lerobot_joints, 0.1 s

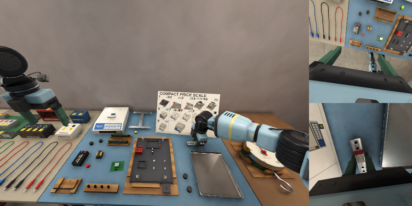R joints 87 33 -99 71 -96 71 -56, 545 -247 19, 0 0 -100, -100 -10 -1, 24. L joints -7 125 23 109 122 -80 28, 385 392 338, 0 0 -100, 0 -100 0, 110. Torso joints 505. Base. Camera 119 3 600, 84 3 -55, 3 -100 0
{"right_j1.pos": 87.5, "right_j2.pos": 33.3, "right_j3.pos": -98.6, "right_j4.pos": 71.0, "right_j5.pos": -95.6, "right_j6.pos": 71.2, "right_j7.pos": -56.0, "right_grip.pos": 22, "left_j1.pos": -7.5, "left_j2.pos": 125.4, "left_j3.pos": 22.6, "left_j4.pos": 108.7, "left_j5.pos": 122.2, "left_j6.pos": -80.3, "left_j7.pos": 28.5, "left_grip.pos": 100, "t1.pos": 505.1, "forward.pos": 0.0, "left.pos": 0.0, "turn_left.pos": 0.0}

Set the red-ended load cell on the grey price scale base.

{"right_j1.pos": 88.2, "right_j2.pos": 33.7, "right_j3.pos": -98.4, "right_j4.pos": 71.9, "right_j5.pos": -95.4, "right_j6.pos": 72.0, "right_j7.pos": -55.2, "right_grip.pos": 0, "left_j1.pos": -7.4, "left_j2.pos": 125.4, "left_j3.pos": 22.6, "left_j4.pos": 108.7, "left_j5.pos": 122.2, "left_j6.pos": -80.4, "left_j7.pos": 28.5, "left_grip.pos": 100, "t1.pos": 505.2, "forward.pos": 0.1, "left.pos": -0.3, "turn_left.pos": 0.0}
